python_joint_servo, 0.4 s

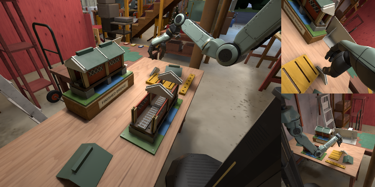R joints -34 20 92 24 -81 -47, 520 410 170, 11 0 -99, 13 99 2, 32, tips 19 31 148, 31 81 150, 8 82 150, -13 48 79. Torso joints 783. Base. Camera -385 478 508, 81 4 -59, 6 -100 2
arm.servo_j([-0.601, 0.346, 1.602, 0.412, -1.414, -0.827])
arm.gripper.move(0.032)
arm.move_thumb(0.019, 0.031, 0.148)
arm.move_index(0.031, 0.081, 0.150)
arm.move_middle(0.008, 0.082, 0.150)
arm.move_ring(-0.013, 0.048, 0.079)
torso.move(0.783)
base.move(0.000, 0.000, 0.000)

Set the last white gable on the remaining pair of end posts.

arm.servo_j([-0.574, 0.395, 1.459, 0.321, -1.271, -0.593])
arm.move_thumb(0.019, 0.030, 0.148)
arm.move_index(0.031, 0.082, 0.150)
